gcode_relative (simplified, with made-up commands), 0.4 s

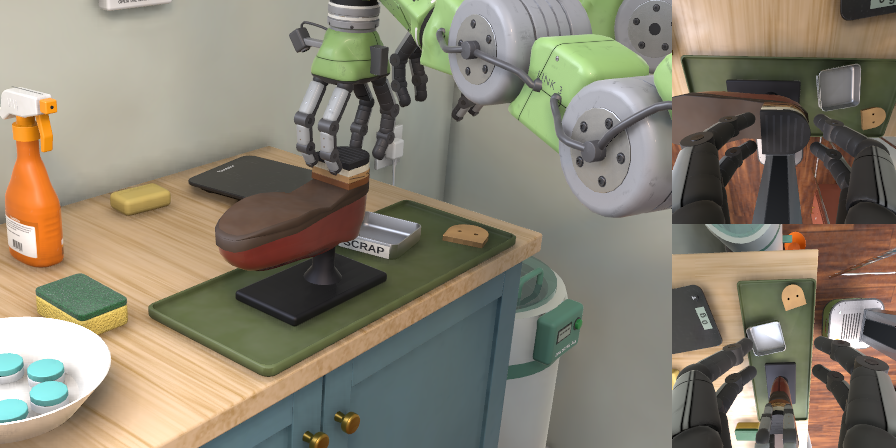R 609 -219 212, 0 0 -100, -100 4 0, 68, tips 18 -42 147, 18 42 147, -18 42 147, -18 -42 147. L 630 -49 175, 0 0 -100, -4 -100 0, 65, tips 18 41 147, 18 -40 146, -18 -40 146, -18 40 146. Base. Camera -26 820 530, 56 -73 -38, -78 -62 5

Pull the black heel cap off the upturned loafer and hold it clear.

T1 G91 G1 X0.0 Y0.0 Z0.0 A0.0 B0.0 C0.0 S67.8
T2 G91 G1 X0.8 Y0.7 Z0.1 A0.0 B0.0 C0.0 S41.4
T2 M100 (thumb) 0.0 -12.0 0.1
T2 M100 (index) 0.0 12.6 -0.2
T2 M100 (middle) 0.0 12.6 -0.2
T2 M100 (ring) 0.0 -12.6 -0.1
